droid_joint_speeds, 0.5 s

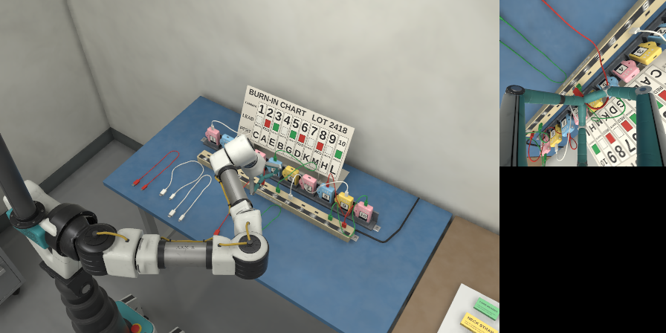R joints 87 61 -88 115 64 -74 45, 661 -301 918, 41 -1 -91, 89 21 40, 0, tips 0 -3 165, 7 3 167, -7 3 168. Torso joints 316. Base. Camera -272 -955 2300, 52 40 -75, 57 -82 -4

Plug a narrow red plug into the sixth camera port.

[-0.23, -0.01, -0.01, -0.26, -0.72, 0.59, 0.43, 1.00, 0.000, 0.000, 0.000, 0.000, 0.000, 0.000, 0.000, 0.000, 0.000, 0.001, 0.000, 0.000, 0.000]
